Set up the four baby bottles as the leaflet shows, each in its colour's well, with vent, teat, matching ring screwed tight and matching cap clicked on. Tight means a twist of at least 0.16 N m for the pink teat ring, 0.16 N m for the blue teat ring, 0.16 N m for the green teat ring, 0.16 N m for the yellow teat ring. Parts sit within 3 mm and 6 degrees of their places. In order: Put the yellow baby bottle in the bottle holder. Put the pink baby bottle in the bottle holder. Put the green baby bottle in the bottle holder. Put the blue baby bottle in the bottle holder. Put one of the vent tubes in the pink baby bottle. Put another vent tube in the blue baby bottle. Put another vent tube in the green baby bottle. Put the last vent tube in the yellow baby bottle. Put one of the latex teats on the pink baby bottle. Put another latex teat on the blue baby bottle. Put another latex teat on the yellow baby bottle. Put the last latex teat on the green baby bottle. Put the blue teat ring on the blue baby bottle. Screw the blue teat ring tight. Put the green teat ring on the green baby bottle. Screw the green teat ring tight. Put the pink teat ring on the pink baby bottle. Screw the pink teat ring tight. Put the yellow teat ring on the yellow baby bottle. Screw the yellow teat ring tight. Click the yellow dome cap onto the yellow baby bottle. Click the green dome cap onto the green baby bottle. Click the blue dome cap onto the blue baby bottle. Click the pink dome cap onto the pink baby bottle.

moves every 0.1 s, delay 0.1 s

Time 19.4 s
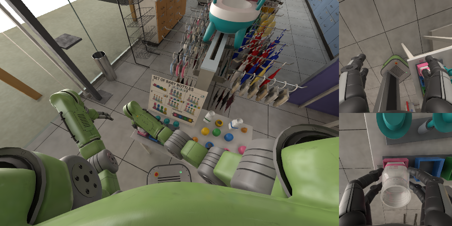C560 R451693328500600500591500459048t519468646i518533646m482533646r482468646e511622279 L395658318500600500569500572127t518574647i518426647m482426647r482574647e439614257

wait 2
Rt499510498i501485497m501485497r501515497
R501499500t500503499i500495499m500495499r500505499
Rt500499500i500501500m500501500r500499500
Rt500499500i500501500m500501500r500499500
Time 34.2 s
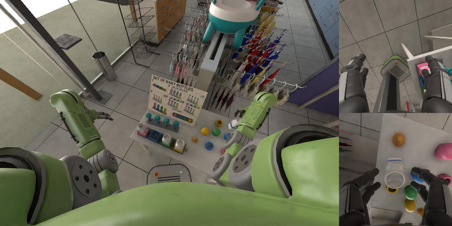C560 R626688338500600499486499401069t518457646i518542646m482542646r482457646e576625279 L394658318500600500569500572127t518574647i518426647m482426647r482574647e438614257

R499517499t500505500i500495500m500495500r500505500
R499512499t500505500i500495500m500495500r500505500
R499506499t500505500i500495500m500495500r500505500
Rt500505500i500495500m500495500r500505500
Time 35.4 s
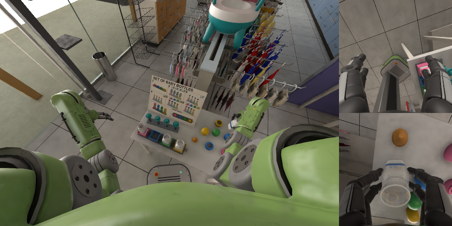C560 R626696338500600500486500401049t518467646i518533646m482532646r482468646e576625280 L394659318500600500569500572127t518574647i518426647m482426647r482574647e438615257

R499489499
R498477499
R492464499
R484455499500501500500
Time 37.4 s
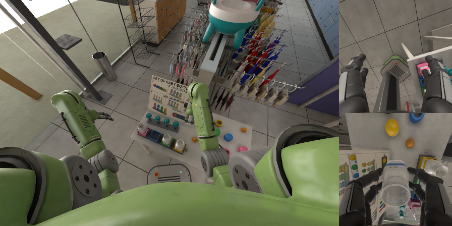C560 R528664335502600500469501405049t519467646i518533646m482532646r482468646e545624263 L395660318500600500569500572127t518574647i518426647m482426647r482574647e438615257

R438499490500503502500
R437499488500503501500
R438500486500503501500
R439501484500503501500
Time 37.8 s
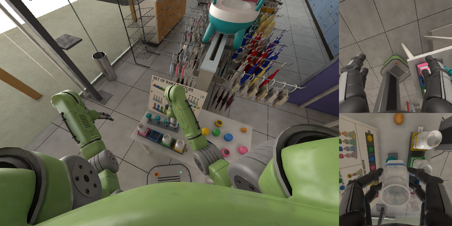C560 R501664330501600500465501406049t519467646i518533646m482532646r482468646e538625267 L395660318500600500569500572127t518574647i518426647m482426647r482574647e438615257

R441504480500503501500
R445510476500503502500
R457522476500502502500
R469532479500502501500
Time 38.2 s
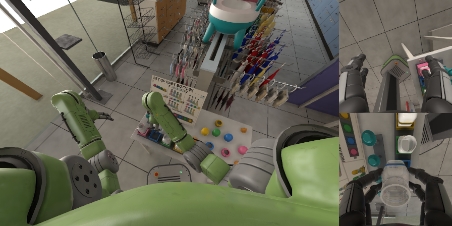C560 R477672320501600500461501408049t519467646i518533646m482532646r482468646e530628268 L395660318500600500569500572127t518574647i518426647m482426647r482574647e439615257

R483535486
R493531493500501502500
R499520497
R501510498
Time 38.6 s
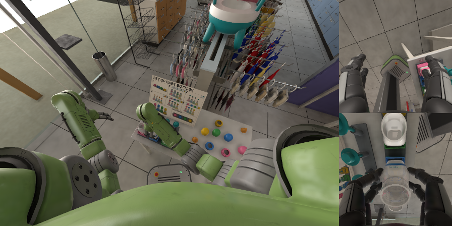C560 R474682318501600500460500408049t519467646i518533646m482532646r482468646e529634266 L395660318500600500569500572127t518574647i518426647m482426647r482574647e439615257

hold
hold
hold
R501504499
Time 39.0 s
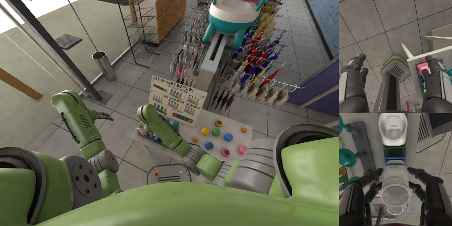C560 R474683318500600500460500408049t519467646i518533646m482532646r482468646e530634266 L395660318500600500569500572127t518574647i518426647m482426647r482574647e439615257

R501508500
R501511500
R501513500
R501516499
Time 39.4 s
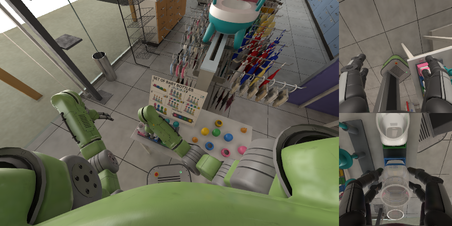C560 R474689318500600500460500408049t519467646i518533646m482532646r482468646e530636266 L395660318500600500569500572127t518574647i518426647m482426647r482574647e439615257

R501517499
R501515499
R501511499
R501505499
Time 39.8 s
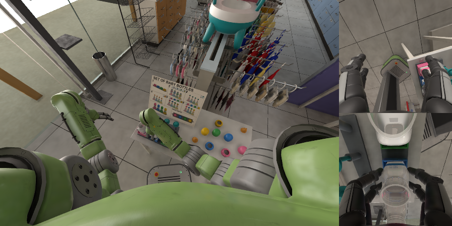C560 R474695318500600500460500408049t519467646i518532646m482532646r482468646e530637266 L395660318500600500569500572127t518574647i518426647m482426647r482574647e439615257

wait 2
Rt500510498i500485497m500485497r500515497
Rt500503499i500495499m500495499r500505499
Rt500499500i500501500m500501500r500499500
Rt500499500i500501500m500501500r500499500
Rt500498500i500502500m500502500r500499500
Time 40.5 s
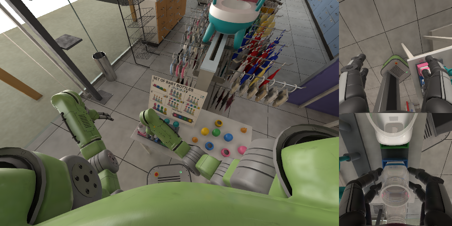C560 R474695318500600500460500408052t519466646i518534646m482533646r482466646e530637266 L395660318500600500569500572127t518574647i518426647m482426647r482574647e438615257

Rt500498500i500502500m500502500r500498500
Rt500495500i500505500m500506500r500495500
Rt500496500r500495500
R502498499m500504500
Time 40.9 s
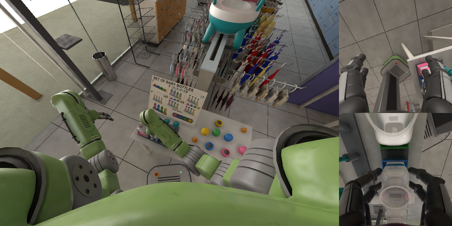C560 R474695318500600500460500408059t519462646i518537646m482537646r482463646e531637265 L395660318500600500569500572127t518574647i518426647m482426647r482574647e439615257

hold
hold
hold
R501491499t500502500i500497500m500497500r500503500
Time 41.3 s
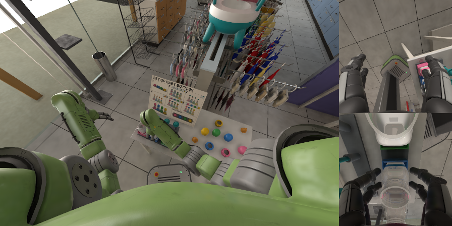C560 R474695318500600500460500408063t519461646i518539646m482539646r482460646e531637265 L395660318500600500569500572127t518574647i518426647m482426647r482574647e439615257

R500481499t500507499i500490499m500490499r500510499
R498469500t500503500i500496500m500496500r500504500
R496462502500498500500t500499500i500502500m500502500r500498500
R488463511500497499500t500497501i500505501m500505501
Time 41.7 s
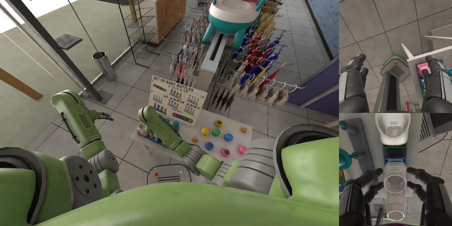C560 R473683318499600500461500408054t519464646i518534646m482535646r482465646e529634267 L395660318500600500569500572127t518574647i518426647m482426647r482574647e439615257

R481469523500496499500
R482481536500496500500
R489493545500496500500
R496499547500497500500
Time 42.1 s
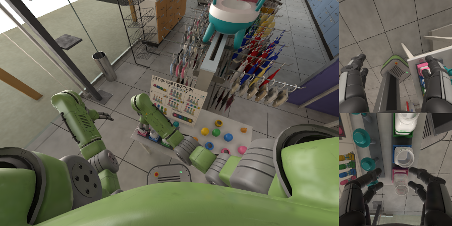C560 R466675333501600500466500406060t519462647i518538647m482538647r482462646e519627279 L395660318500600500569500572127t518574647i518426647m482426647r482574647e439615257

R500502543500498500500
R503505534501498501500
R503506525501498501500
R503506513
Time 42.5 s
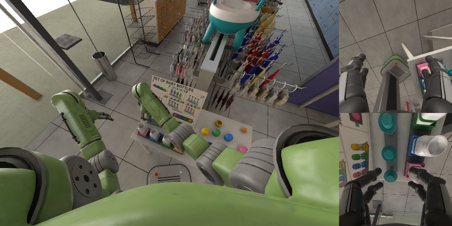C560 R466677349501600499470499405060t519462647i518538647m482538647r482462646e515621289 L395660318500600500569500572127t518574647i518426647m482426647r482574647e439615256

R502505504
hold
hold
hold
R501502499t500506500i500494500m500494500r500506501
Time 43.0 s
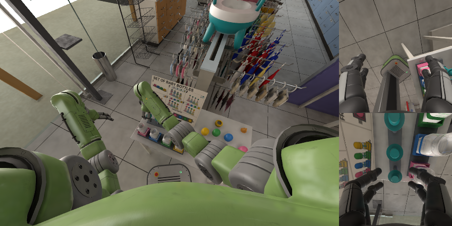C560 R466678349501600500469500405060t519462647i518538647m482538647r482462646e515621290 L395660318500600500569500572127t518574647i518426647m482426647r482574647e439615257

R501505499501500501500t500511500i500489500m500489500r500511501
R501508499t500512500i500488500m500488500r500512500
R501510499t500513500i500488500m500488500r500512500
R501511499i500491500m500491500r500509500
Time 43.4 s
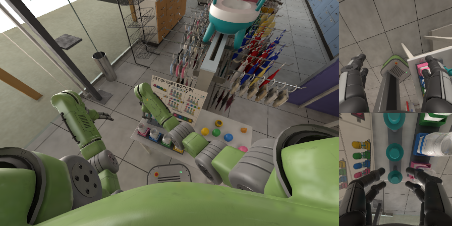C560 R466681349500600500470500405038t519474647i518528647m482528647r482472647e515623289 L395660318500600500569500572127t518574647i518426647m482426647r482574647e439615257

R501510499t500505498i500493498m500493498r500507498
R501509499t500502500i500498500m500498500r500502500
R501506500i500499500m500499500r500501500
R501505499t500504499i500495499m500495499r500505499
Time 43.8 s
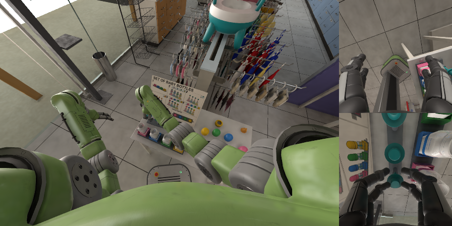C560 R466685349500600500469500405024t519481646i518520646m482520646r482479646e515623289 L395660318500600500569500572127t518574647i518426647m482426647r482574647e439615257

R501504499t500502500i500498500m500498500r500502500
Rt500501500i500498500m500498500
Rt500503500i500496499m500494499r500506499
Rt500503499
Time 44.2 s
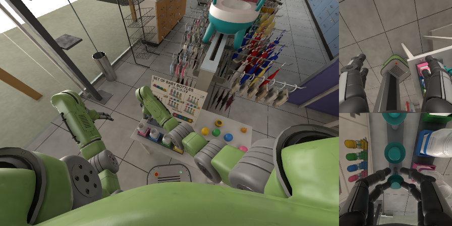C560 R466686350499600501470501405019t519483646i518518646m482519646r482480646e515623290 L395660318500600500569500572127t518574647i518426647m482426647r482574647e439615257

Rt500504499i500495499m500493499
Rt500498501i500502502m500499501r500502501
Rt500497501i500503502
Ri500503501m500499501r500503501
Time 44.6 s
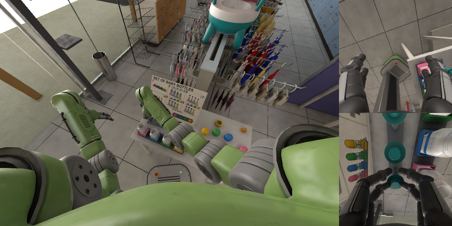C560 R466686350499600501470501405015t519484646i518516647m482518646r482481646e515623289 L395660318500600500569500572127t518574647i518426647m482426647r482574647e439615257

hold
Rm500498500
Rm500497500r500503500
R502503498
R502495498
R502484498m500496500
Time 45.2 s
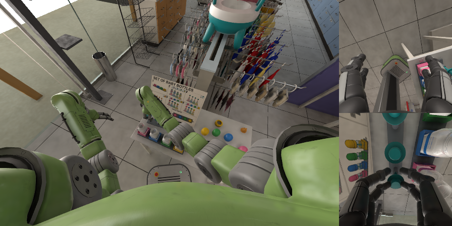C560 R466685349499600501469500405018t519483646i518517647m482519648r482481648e515623289 L395660318500600500569500572127t518574647i518426647m482426647r482574647e439615257

R501468499m500495499r500504499
R501457498
R499450494m500495498r500505498
R497448489
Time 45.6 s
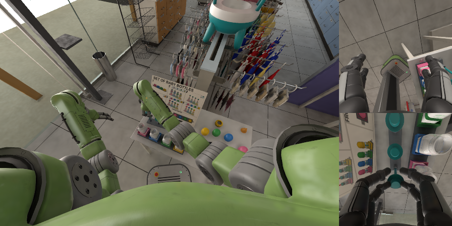C560 R466669348499600501469501405018t519483646i518517647m482519648r482481648e515620289 L395660318500600500569500572127t518574647i518426647m482426647r482574647e439615257

R492453479m500495498r500506498
R487461468499500499500m500494498
R483475461r500506498
R483488460m500494498
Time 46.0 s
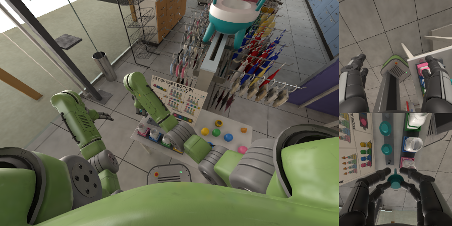C560 R460652335500600501469501405018t519483646i518517647m482519647r482481647e513614284 L395660318500600500569500572127t518574647i518426647m482426647r482574647e439615257

R486500466
R491508475m500493497r500507497
R496509487
R499507495
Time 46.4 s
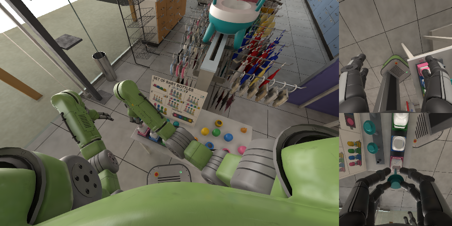C560 R456655326500600501469501405018t519483646i518517647m482519647r482482647e512617279 L395660318500600500569500572127t518574647i518426647m482426647r482574647e439615257

hold
Rr500507498
Rm500492498r500508498
hold
R502500499
R502502500
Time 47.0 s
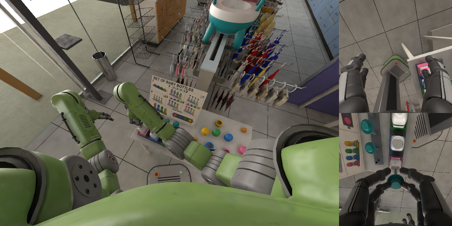C560 R456655326500600500469500405018t519483646i518517647m482518647r482482647e512617279 L395660318500600500569500572127t518574647i518426647m482426647r482574647e439615257

R501505500m500491497
R501513499r500509497e501505499
R501522499e504507498
R502531499
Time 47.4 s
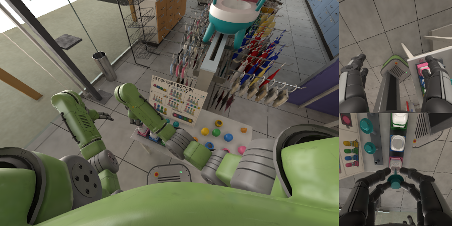C560 R456661326500600500469500405018t519483646i518517647m482518647r482482647e513619278 L395660318500600500569500572127t518574647i518426647m482426647r482574647e439615257

R501534499
R501532499m500490497r500510497
R501527499
R501518499
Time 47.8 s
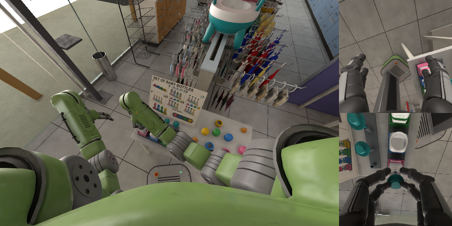C560 R456674326501600500469500405018t519483646i518517647m482518647r482482647e514625277 L395659318500600500569500572127t518574647i518426647m482426647r482574647e439615257

R501510499
R501504499
hold
Rm500489497r500511497
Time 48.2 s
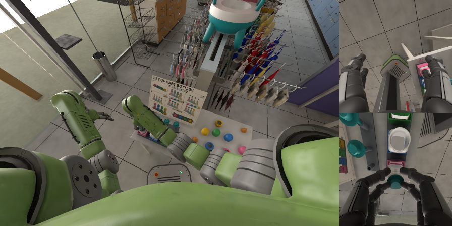C560 R456678326500600500469500405018t519483646i518517647m482518647r482482647e515626277 L395659318500600500569500572127t518574647i518426647m482426647r482574647e439615257

hold
Rt500497500i500503500m500492497r500508497
Rt500491500i500509500m500499497r500502497
R501499499t500487500i500513500m500506498r500495498
Rm500508498r500493498
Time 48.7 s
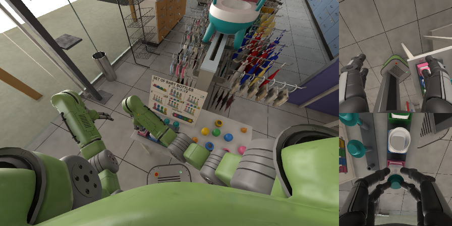C560 R456678326500600500469500405029t519477647i518522647m482519646r482481646e515626277 L395660318500600500569500572127t518574647i518426647m482426647r482574647e439615257

Rm500509499r500492499
Rm500507501r500492501
Rm500505502r500494502
R501497500i500501500m500503502r500496502
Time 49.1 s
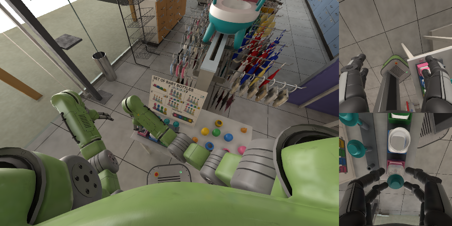C560 R456678326500600500469500405045t519470647i518530647m482528645r482472645e515626277 L395659318500600500569500572127t518574647i518426647m482426647r482574647e439615257

R502490500m500502501
R505482501
R516479508
R529480517
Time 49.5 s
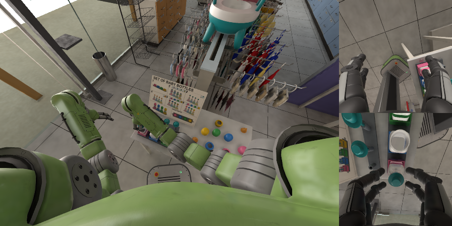C560 R457673327500600501469500405045t519470647i518531647m482531646r482469647e516624278 L395660318500600500569500572127t518574647i518426647m482426647r482574647e439615257

R540488524
R545497527
R544504526
R538509523
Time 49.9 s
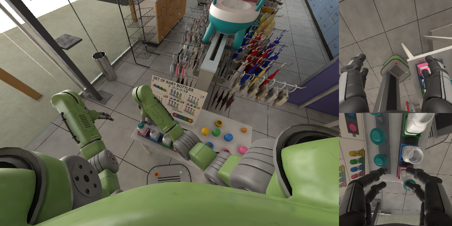C560 R474669338499600500469500405045t519470647i518531647m482531646r482469647e523625280 L395659318500600500569500572127t518574647i518426647m482426647r482574647e439615257

R525516515
R513521507
R505517502
R502509499
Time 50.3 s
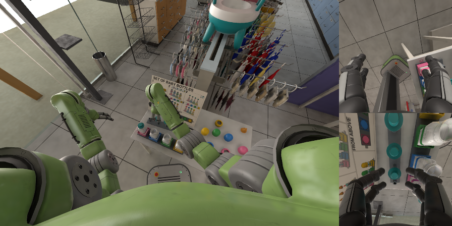C560 R483676344500600500470500405045t519469647i518531647m482531646r482469647e526627281 L395659318500600500569500572127t518574647i518426647m482426647r482574647e439615257

hold
R501500499
hold
hold
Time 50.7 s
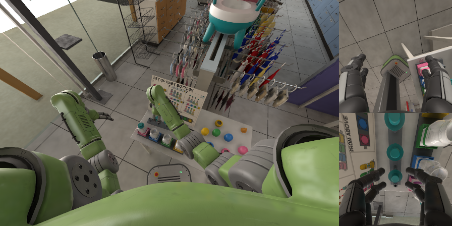C560 R483678344500600500469500405045t519469647i518531647m482531646r482469647e527628281 L395659318500600500569500572127t518574647i518426647m482426647r482574647e439615257

R500505499t500503500i500497500m500497500r500503500
R500511499t500508500i500491500m500492500r500509500
R501514499t500512500i500488500m500488500r500512500
R501514500t500503500i500498500m500498500r500502500
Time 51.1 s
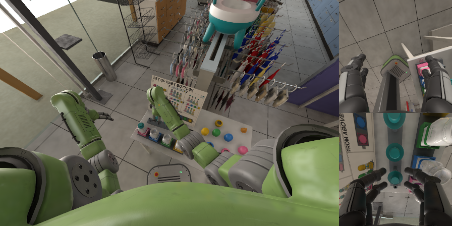C560 R483683344500600500469500405027t519479647i518522647m482522647r482478647e527629280 L395659318500600500569500572127t518574647i518426647m482426647r482574647e439615257

R501513499t500505499i500493498m500493498r500507498
R501510499t500502500i500497500m500498500r500503500
R501505499t500504500i500495500m500496500r500504500
Rm500497501r500498501
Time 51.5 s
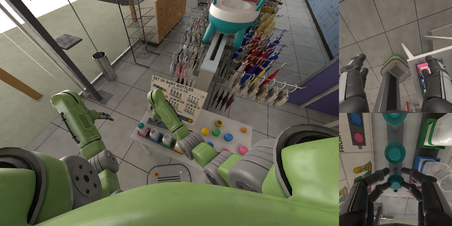C560 R483686344500600501469501405021t519482646i518518646m482520646r482481646e527630280 L395659318500600500569500572127t518574647i518426647m482426647r482574647e439615257

R502502498t500502499i500497499m500497499r500503499
Rt500502499i500496498m500495498r500506498
Rt500504499i500495498m500494498r500508498
Ri500496499
